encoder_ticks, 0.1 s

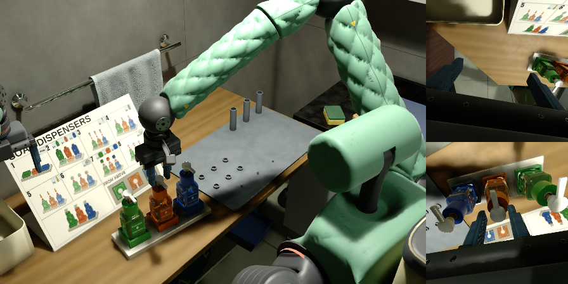R joints 147 0 -118 109 -40 57 78, 529 224 1007, 8 1 -100, -3 100 1, 36. L joints 137 75 -106 105 -71 115 -148, 598 557 1137, 0 0 -100, 0 -100 0, 110. Torso joints 459. Camera -268 643 1776, 64 -48 -59, -60 -80 -1
3717,2049,701,3288,1596,2696,2936,36,3610,2906,839,3240,1243,3361,364,110,459

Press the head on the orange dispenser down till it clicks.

3717,2049,702,3287,1597,2696,2936,34,3610,2906,839,3240,1243,3361,363,110,459
